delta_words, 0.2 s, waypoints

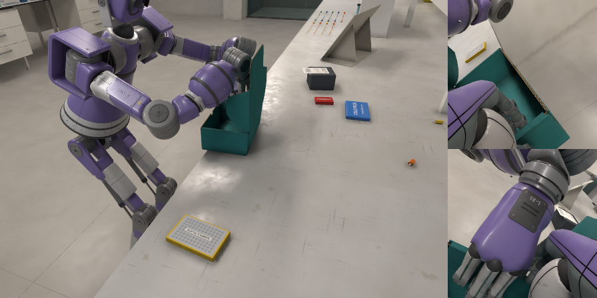R 76 483 1045, 4 100 6, 46 -7 88, 40, tips 15 19 125, 21 74 125, 4 75 125, -13 75 122. L 26 519 1090, 3 100 4, 35 -5 93, 12, tips 16 -35 124, 22 -63 125, 4 -63 124, -13 -60 121. Base. Camera 1479, -1 55 83, 100 2 0

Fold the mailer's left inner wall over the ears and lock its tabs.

R right 1 down 11 near 1 tipaway 0 close 1t500500500i500500500m500500500 L right 1 down 2 tipaway 1 close 12t504465482i499518494m500505498r500503499
